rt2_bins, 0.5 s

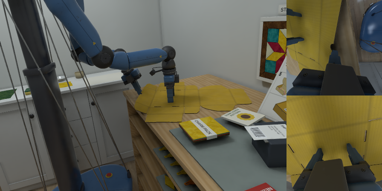R 517 -36 15, 1 0 -100, -22 -98 0, 80. L 358 49 31, 37 -9 -93, -90 21 -38, 0. Base. Camera 373 -1106 419, 0 94 -33, 99 -4 -10

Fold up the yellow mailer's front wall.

0 128 128 128 128 128 128 38 175 138 154 126 121 129 255 128 128 128
